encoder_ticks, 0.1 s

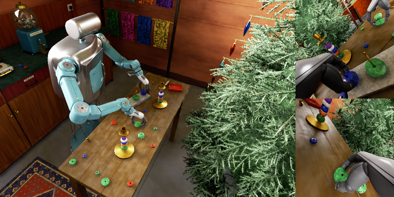R joints 70 51 -90 108 34 -55 64, 509 -207 33, 0 0 -100, 98 18 0, 44, tips 15 17 125, 24 76 126, 6 77 125. L joints 33 28 -38 118 24 -84 29, 470 128 73, 0 0 -100, -94 34 0, 34, tips 15 -21 125, 24 -70 125, 6 -70 125. Torso joints 321. Base. Camera 704 -1074 1010, -12 76 -64, 98 21 6
2849,2633,1022,3279,2431,1427,2775,44,15,17,125,24,76,126,6,77,125,2419,2370,1614,3392,2320,1089,2373,34,15,-21,125,24,-70,125,6,-70,125,321,0,0,2048

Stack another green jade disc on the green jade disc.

2881,2614,1041,3335,2460,1355,2778,30,15,23,124,24,74,125,6,74,125,2420,2370,1615,3393,2321,1088,2373,38,15,-20,125,24,-73,125,6,-73,125,321,0,0,2048
